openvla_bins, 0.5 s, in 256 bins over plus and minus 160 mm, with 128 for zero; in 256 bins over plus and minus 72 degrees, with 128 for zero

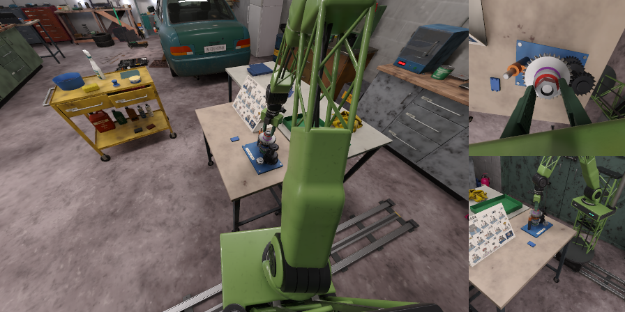R 197 -133 915, 0 65 76, 73 52 -44, 42. Base. Camera 793, 0 -65 -76

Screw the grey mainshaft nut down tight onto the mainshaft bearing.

128 128 128 128 127 128 67 128 128 128
